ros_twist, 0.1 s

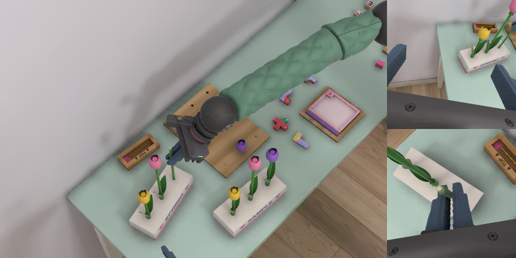R 699 347 972, 21 56 -80, 94 -35 1, 6. L 460 578 1105, 86 -6 -50, -11 -99 -7, 110. Base. Camera 23 700 2390, 43 -27 -86, -57 -82 -3

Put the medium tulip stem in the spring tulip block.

right_twist: {linear: {x: 0.001, y: -0.002, z: -0.020}, angular: {x: 0.00, y: 0.00, z: 0.00}}
right_gripper: {position: 0.000}
left_twist: {linear: {x: 0.000, y: 0.000, z: 0.000}, angular: {x: 0.00, y: 0.00, z: 0.00}}
left_gripper: {position: 0.110}
cmd_vel: {linear: {x: 0.000, y: 0.000}, angular: {z: 0.00}}
